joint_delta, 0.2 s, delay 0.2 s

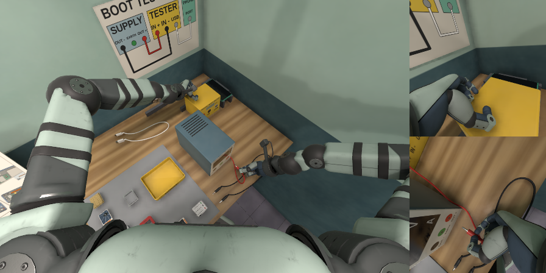R joints 96 61 42 127 21 7 26, 332 -125 838, -16 90 -40, 40 -31 -86, 0, tips 15 29 90, 16 46 91, 6 37 53, -8 36 47. L joints 98 17 42 73 5 15 -4, 682 55 899, 20 -57 -79, -97 -22 -8, 23, tips 18 -12 90, 14 -58 91, 5 -37 62, -9 -34 55. Torso joints 755. Base. Head 1 60. Camera 121 1 1471, 50 1 -87, 2 -100 0

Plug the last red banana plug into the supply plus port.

R534393528444576433595501t501504498i501496498m500500500r500500501 L498499500501500502500501t499502499i500500500m500500500r500500500 B500500500 E500500
